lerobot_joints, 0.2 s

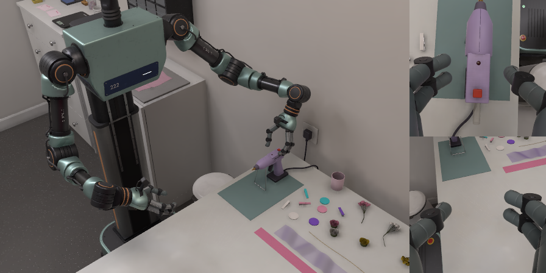R joints 1 15 99 72 -82 17, 470 -116 942, 19 84 -50, 97 -23 0, 59, tips 0 -39 145, 12 38 146, -12 38 147. L joints 17 39 74 68 -98 -7, 480 396 907, 0 -51 -86, -100 0 0, 60, tips 0 39 146, 12 -38 147, -12 -38 147. Torso joints 793. Camera 1469 -655 2030, -65 47 -59, 62 79 -6
{"right_j1.pos": 1.3, "right_j2.pos": 14.7, "right_j3.pos": 99.1, "right_j4.pos": 72.5, "right_j5.pos": -82.0, "right_j6.pos": 16.6, "right_grip.pos": 47, "right_thumb_x.pos": 0.0, "right_thumb_y.pos": -39.0, "right_thumb_z.pos": 145.3, "right_index_x.pos": 11.5, "right_index_y.pos": 37.5, "right_index_z.pos": 146.4, "right_middle_x.pos": -11.5, "right_middle_y.pos": 37.6, "right_middle_z.pos": 146.8, "left_j1.pos": 16.7, "left_j2.pos": 39.1, "left_j3.pos": 73.6, "left_j4.pos": 67.7, "left_j5.pos": -98.4, "left_j6.pos": -7.1, "left_grip.pos": 47, "left_thumb_x.pos": 0.0, "left_thumb_y.pos": 38.8, "left_thumb_z.pos": 145.8, "left_index_x.pos": 11.5, "left_index_y.pos": -37.8, "left_index_z.pos": 146.6, "left_middle_x.pos": -11.5, "left_middle_y.pos": -37.9, "left_middle_z.pos": 146.8, "t1.pos": 792.9}

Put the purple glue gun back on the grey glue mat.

{"right_j1.pos": 1.3, "right_j2.pos": 14.7, "right_j3.pos": 99.1, "right_j4.pos": 72.5, "right_j5.pos": -82.0, "right_j6.pos": 16.6, "right_grip.pos": 47, "right_thumb_x.pos": 0.0, "right_thumb_y.pos": -39.2, "right_thumb_z.pos": 145.3, "right_index_x.pos": 11.5, "right_index_y.pos": 37.6, "right_index_z.pos": 146.4, "right_middle_x.pos": -11.5, "right_middle_y.pos": 37.9, "right_middle_z.pos": 146.8, "left_j1.pos": 16.5, "left_j2.pos": 40.5, "left_j3.pos": 79.2, "left_j4.pos": 70.1, "left_j5.pos": -100.7, "left_j6.pos": -2.0, "left_grip.pos": 48, "left_thumb_x.pos": 0.0, "left_thumb_y.pos": 38.5, "left_thumb_z.pos": 145.9, "left_index_x.pos": 11.5, "left_index_y.pos": -37.4, "left_index_z.pos": 147.3, "left_middle_x.pos": -11.5, "left_middle_y.pos": -37.8, "left_middle_z.pos": 146.9, "t1.pos": 792.8}
